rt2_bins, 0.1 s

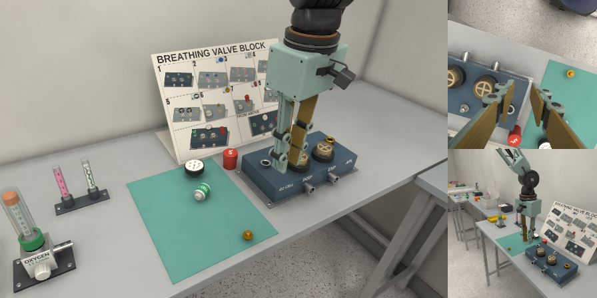R 740 -245 132, 1 -1 -100, -17 99 -1, 33. Base. Camera 367 147 512, 70 -43 -57, -50 -86 4

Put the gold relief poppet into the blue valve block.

0 120 146 126 128 128 143 210 128 128 128
